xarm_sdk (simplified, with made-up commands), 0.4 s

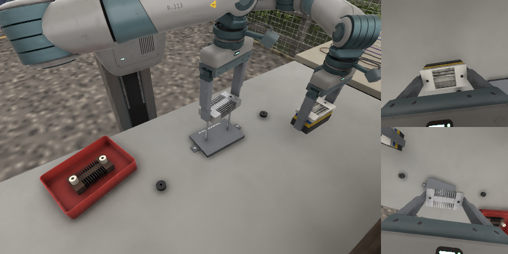R 600 35 157, 0 -1 -100, 19 -98 1, 109. L 726 301 67, 0 0 -100, -2 -100 0, 110. Base. Camera 927 -278 512, -60 39 -70, 56 83 -1
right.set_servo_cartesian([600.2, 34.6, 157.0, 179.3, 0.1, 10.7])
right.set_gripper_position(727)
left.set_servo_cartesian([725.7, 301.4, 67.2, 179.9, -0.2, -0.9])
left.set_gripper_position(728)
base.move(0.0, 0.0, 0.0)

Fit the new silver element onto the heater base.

right.set_servo_cartesian([579.1, 54.3, 143.8, 179.5, 0.5, -0.4])
right.set_gripper_position(661)
left.set_servo_cartesian([725.5, 301.1, 67.9, 180.0, -0.2, -0.9])
left.set_gripper_position(661)
